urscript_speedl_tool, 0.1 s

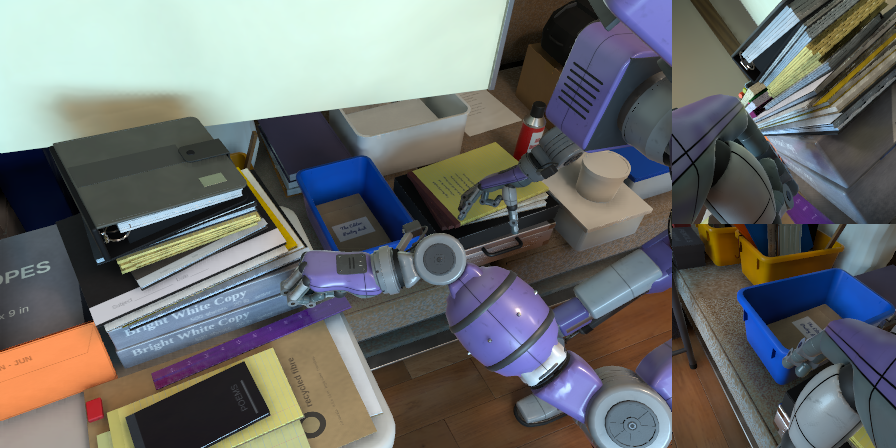R 332 869 857, -11 93 -36, -86 10 49, 96, tips 15 -12 123, 24 105 124, 6 106 125, -10 40 68. L -61 658 491, -58 82 -2, 82 58 3, 0, tips 21 -44 80, 17 -48 124, 6 -44 74, -10 -40 66. Camera 1471, 0 71 70, 100 0 0

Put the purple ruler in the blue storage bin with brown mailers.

speedl(in_tool([0.025, 0.006, -0.002, -0.05, 0.09, -0.12]), a=5) # right
rq_move(27) # right
set_thumb([0.000, 0.046, 0.000]) # right
set_index([0.000, -0.047, 0.002]) # right
set_middle([0.000, -0.047, 0.000]) # right
set_ring([0.000, 0.000, 0.000]) # right
speedl(in_tool([-0.024, -0.016, 0.071, 0.00, 0.00, 0.00]), a=5) # left
rq_move(255) # left
set_thumb([0.000, 0.000, 0.000]) # left
set_index([0.000, 0.000, 0.000]) # left
set_middle([0.000, 0.000, 0.000]) # left
set_ring([0.000, 0.000, 0.000]) # left
